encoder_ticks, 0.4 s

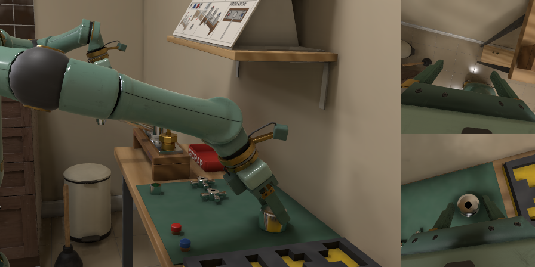R joints 107 60 -112 72 -103 45 3, 679 -477 38, 58 0 -82, 0 -100 0, 66. L joints 72 68 -48 129 112 -117 -87, 473 308 120, 34 0 -94, 0 -100 0, 110. Torso joints 230. Base. Camera 298 -1183 385, 30 92 -25, 95 -30 4
3264,2729,779,2862,877,2565,2086,66,2866,2825,1504,3518,3326,715,1054,110,230,0,0,2048

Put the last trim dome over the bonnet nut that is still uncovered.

3256,2727,780,2857,879,2557,2089,66,2866,2825,1504,3518,3326,715,1054,110,230,0,0,2048
